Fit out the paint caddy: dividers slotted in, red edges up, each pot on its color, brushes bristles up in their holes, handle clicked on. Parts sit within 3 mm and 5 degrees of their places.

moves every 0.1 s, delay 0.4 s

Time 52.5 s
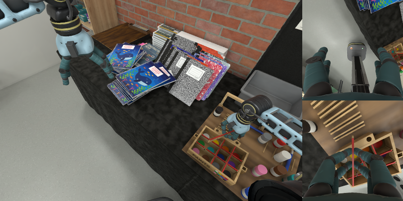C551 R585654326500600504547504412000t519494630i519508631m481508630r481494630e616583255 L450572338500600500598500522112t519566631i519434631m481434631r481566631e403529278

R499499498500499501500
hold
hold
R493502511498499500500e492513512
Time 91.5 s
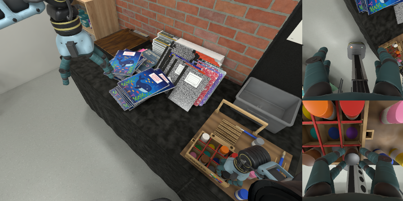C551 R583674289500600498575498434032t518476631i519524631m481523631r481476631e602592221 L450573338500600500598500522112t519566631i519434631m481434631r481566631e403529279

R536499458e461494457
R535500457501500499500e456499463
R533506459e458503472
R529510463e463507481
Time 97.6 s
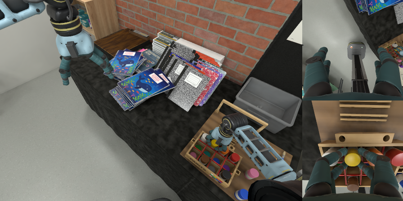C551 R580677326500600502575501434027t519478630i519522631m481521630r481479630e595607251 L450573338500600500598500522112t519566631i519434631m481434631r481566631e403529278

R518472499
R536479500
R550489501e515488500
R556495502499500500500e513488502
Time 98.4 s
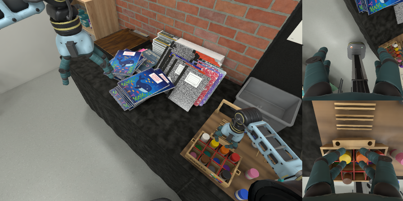C551 R593668326500600502575501434031t519477631i519524631m481523631r481476632e601602249 L450572338500600500598500522112t519566631i519434631m481434631r481566631e403529278

R558499502e509489516
R557501502500500499500e508489520
R553508501e505492525
R547514501
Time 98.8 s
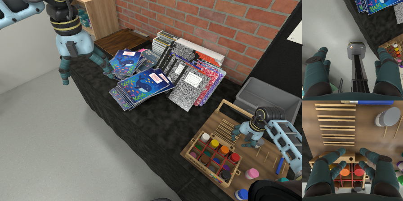C551 R614668327500600501575501434031t519477631i519524631m481523631r481476632e605598252 L450572338500600500598500522112t519566631i519434631m481434631r481566631e403529278

R531512500500500499500
hold
R503501499500500499500
hold
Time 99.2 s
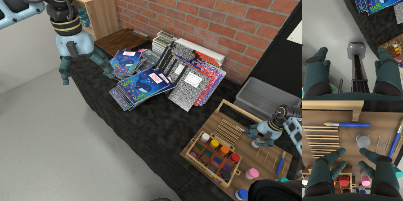C551 R634670328499600501575501434031t519477631i519524631m481523631r481476632e607594260 L450573338500600500598500522112t519566631i519434631m481434631r481566631e403529278

hold
R499510499t500506500i500495500m500494500r500507499
R499520499t500503500i500498500m500498500r500503499
R499519499t500506498i500490498m500490497r500511497
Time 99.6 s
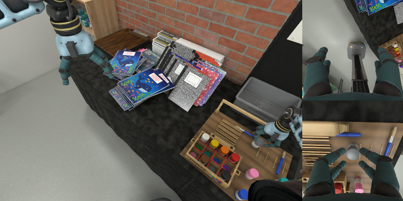C551 R640672328499600501575501434031t519477631i519524631m481523631r481476632e607594263 L450573338500600500598500522112t519566631i519434631m481434631r481566631e403529278

R500511499t500505500i500496500m500495500r500505500
R500503499500500499500i500497501
R499498498t499500500i500498500m500499500r500501500
R498486498t500506497i500488495m500489495r500511495
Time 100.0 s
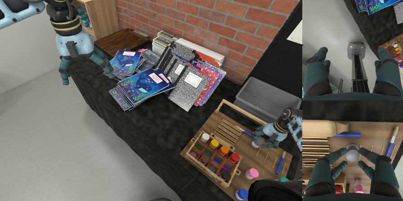C551 R640677329499600500575501434025t519480631i519521631m481520631r481480631e605595266 L450573338500600500598500522112t519566631i519434631m481434631r481566631e403529278

R494472496t500512495i500480491m500480491r500520491
R483462491t500513494i500479490m500479490r500521490e511495470
R469459485i500481491m500481491e509497462
R456464478r500519491e504500459
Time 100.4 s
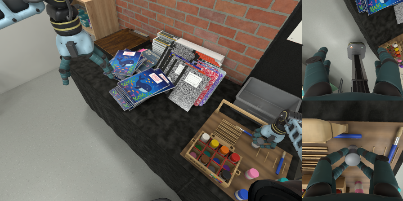C551 R640678328500600500575500434018t519483631i519517631m481517631r481484631e606595265 L450573338500600500598500522112t519566631i519434631m481434631r481566631e403529278

R448472475e499502460
R444481473e494504463
R442487472e492506467
R441491472e490506470
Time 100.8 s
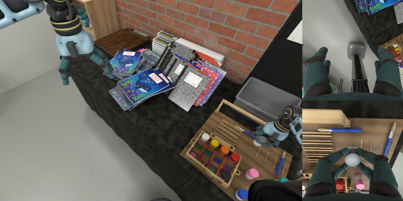C551 R633665325501600501575500434013t519485629i519515630m481514629r481486629e609593252 L450572338500600500598500522112t519566631i519434631m481434631r481566631e403529278

R441493472e489506473
R440495472e488505476
R440497471e487505478
R440500472e486506481
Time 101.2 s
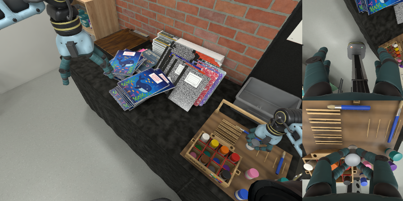C551 R614659317501600501575500434013t519485629i519515629m481514629r481486629e606595239 L450573338500600500598500522112t519566631i519434631m481434631r481566631e403529279

R441504473
R446514475
R453522478
R469519485
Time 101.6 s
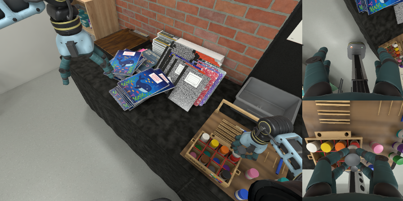C551 R593658307501600501575500434013t519485629i519515629m481514629r481486629e602597230 L450572338500600500598500522112t519566631i519434631m481434631r481566631e403529279

hold
hold
hold
hold
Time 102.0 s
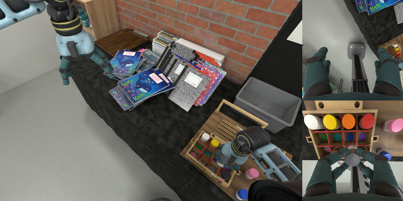C551 R575663299501600500575500434013t519485629i519515629m481514629r481486629e598599226 L451573338500600500598500522112t519566631i519434631m481434631r481566631e403529279

R501514499499500502500
R501527499e494507503
R501531499499500502500e492508504
R500525499
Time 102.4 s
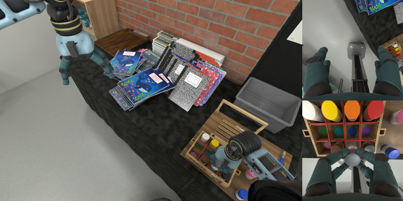C551 R573665298500600500575500434013t519485629i519515629m481514629r481486629e597599226 L451573338500600500598500522112t519566631i519434631m481434631r481566631e403529279

R500517499500500500500
R500510499
hold
hold
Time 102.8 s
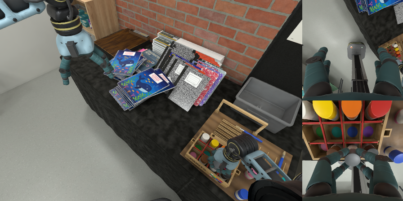C551 R573673298498600499575501434013t519485629i519515629m481514629r481486629e595602227 L450573338500600500598500522112t519566631i519434631m481434631r481566631e403529279

R499500499
hold
hold
Rt499508497i500486494m500486494r500515494
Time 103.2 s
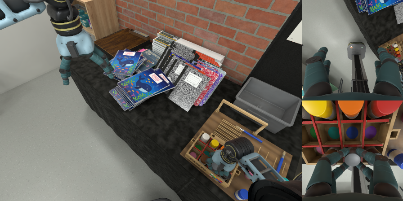C551 R573677298498600499575500434013t519485629i519515629m481514629r481486629e595602227 L451573338500600500598500522112t519566631i519434631m481434631r481566631e403529279

Rt500503499i500495498m500495498r500505498
Rt500499500i500501500m500501500r500499500
Rt500497500i500503500m500503500r500497500
Rt500496500i500504500m500504500r500496500
Ri500503500
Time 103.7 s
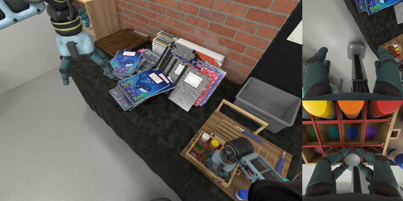C551 R573677298499600499575500434014t519485629i519515629m481514630r481486630e595602227 L451573338500600500598500522112t519566631i519434631m481434631r481566631e403529279

hold
Ri500502500m500502500r500498500
R500497499t500498501i500502501m500503501r500497501
R501483498t499497501i500503501m500503501r500496501
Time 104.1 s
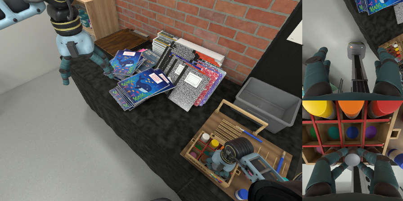C551 R573677298498600499575500434021t519481629i519519630m481518630r481482630e595602227 L451573338500600500598500522112t519566631i519434631m481434631r481566631e403529279

R504470494m500503501
R517471480e509481477
R530482464500500499500e507471463
R539492452e503463454
R542498448i500501500e497462454
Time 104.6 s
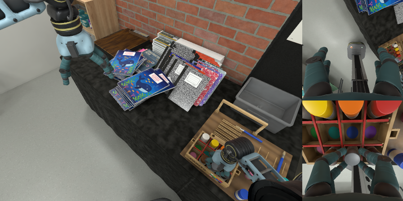C551 R573674298498600499575501434027t519478630i519522630m481521630r481478631e596600226 L451573338500600500598500522112t519566631i519434631m481434631r481566631e403529279

R541508450500500499500t500499500m500501500e482474457
R537515456e470490464
R525513470e473499477
R512507484
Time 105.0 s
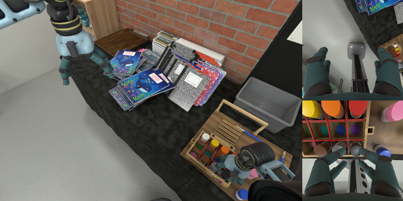C551 R584668285499600499575501434029t518477630i519522631m481523631r481477631e597589211 L451573338500600500598500522112t519566631i519434631m481434631r481566631e403529279

hold
R500501498500500499500
hold
hold
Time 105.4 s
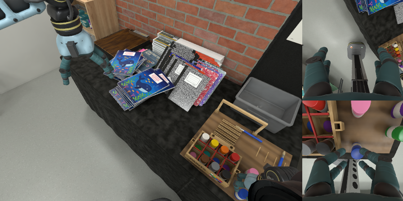C551 R596672272499600500575501433031t518477630i519523631m481523631r481477631e589586202 L450573338500600500598500522112t519566631i519434631m481434631r481566631e403529279

R500511499t500505500i500495500m500495500r500505500
R501520499t500511500i500489500m500489500r500510500
R501519499t500501500i500498500m500497500r500503500
R501511499t500504498i500491497m500491497r500509497
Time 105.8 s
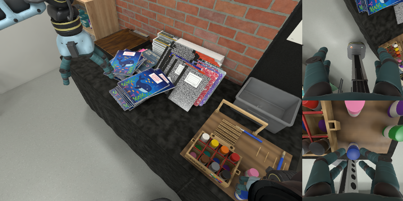C551 R596672271500600500575500434031t518477630i519523631m481524631r481477631e589586202 L450573338500600500598500522112t519566631i519434631m481434631r481566631e403529279

Rt500508496i500484493m500484493r500516493
R500499499t500508497i500486494m500486494r500514494
R499485500i500489496
R498470504m500489496e494496492
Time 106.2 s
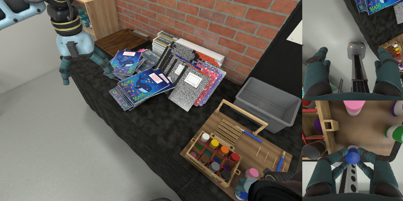C551 R596678271500600499575500434020t518482631i519518631m481518631r481483631e589589204 L450573338500600500598500522112t519566631i519434631m481434631r481566631e403529279

R494458514e492504497
R488454526t500508498i500487495m500487495r500514494e499511507
R483460541t500509496i500484493m500485493r500517492e510520524
R479471552t500511496i500482492m500482492r500519491e519526541
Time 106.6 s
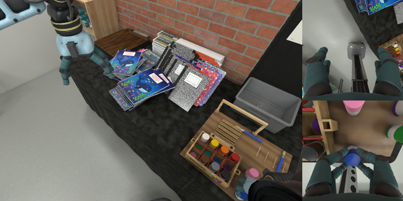C551 R596676271500600500575500434015t519484629i519515629m481515629r481485630e588587202 L450573338500600500598500522112t519566631i519434631m481434631r481566631e403529279

R477483559t500510496e524528553
R476494559e520528559
R478509554e510526556
R481521545501499500500e501523548
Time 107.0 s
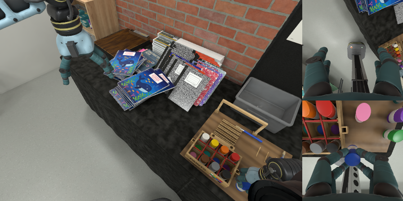C551 R592661282500600500575500434014t519485629i519515629m481514629r481486629e590593209 L450573338500600500598500522112t519566631i519434631m481434631r481566631e404529279

R487519528
hold
R498502502501500500500
Rt499507498i500486494m500487495r500515494
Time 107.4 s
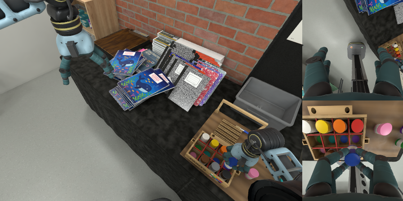C551 R584661302500600499575499434013t519485629i519514629m481514629r481486629e595603229 L450573338500600500598500522112t519566631i519434631m481434631r481566631e403529278

Rt499504499i500489496m500490496r500512495
R500502499
R499514499500500499500
R499525499
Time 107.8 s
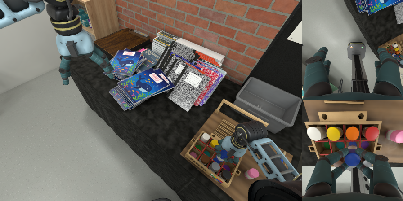C551 R582664308500600500575500434013t519485629i519514629m481514629r481486629e595604232 L451572338500600500598500522112t519566631i519434631m481434631r481566631e403529278

R500529498t499506498i501488495r501513495
R500524498t499508497i501486494m501486494r501516493
R500517499500500500500t499509496i501483492m501484493r501518492
R499510499t500510496i501482492m501483492r501519491
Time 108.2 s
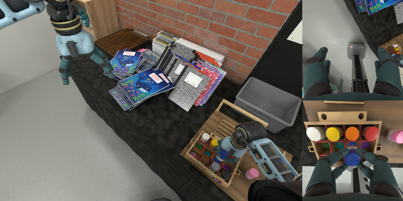C551 R582667308501600500575499434014t519485629i519514629m481514629r481485630e594605233 L450572338500600500598500522112t519566631i519434631m481434631r481566631e403529279

R499505499i501483492m501483492
Rt500504499i501490496m501490496r501512495
Ri501490496m501490496r501512495
Rm501490496r501512495
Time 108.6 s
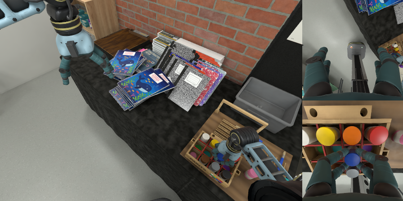C551 R582676308501600499575499434013t519485629i519514629m481514629r481486629e593606234 L451572338500600500598500522112t519566631i519434631m481434631r481566631e403529279

Rt499505498i501489496m501490496r501512495
Rt499504499i501492497m501493497r501509497
Rt500501500i500497499m500497499r500503499
Rt500499500i500501500m500501500r500499500
Rt500497500i500503500m500503500r500497500
Rt500496500i500503500m500503500r500496500
R500500499r500497500
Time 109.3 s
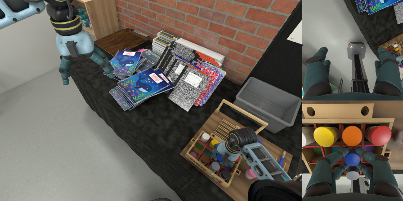C551 R582677308501600499575499434014t519485629i519515629m481515629r481485630e593606234 L451572338500600500598500522112t519566631i519434631m481434631r481566631e403529279

Ri500502500
Rm500501500
R500497499
R500484499t500501500e500499499
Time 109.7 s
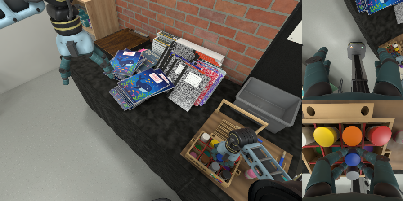C551 R582677308501600499575499434021t519481629i519518630m481518630r481482630e593606234 L451572338500600500598500522112t519566631i519434631m481434631r481566631e403529279

R503471497e504496495
R517472487e508489486
R533481477t500499500i500501500m500502500r500498500e511483476
R545491469t500497501i500503501m500503501r500497501e510479470
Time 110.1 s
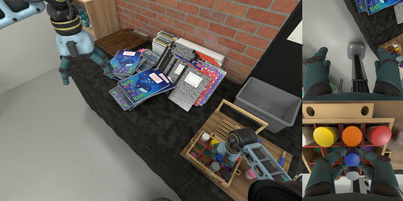C551 R582676308501600499575499434023t519480630i519519630m481519630r481481630e593606234 L451572338500600500598500522112t519566631i519434631m481434631r481566631e403529279

R551496465t500497501i500503501m500503501r500497501e507478469
R552498464500500500500t499497501i500503501m500503501
R552499465r500498501
R551500465
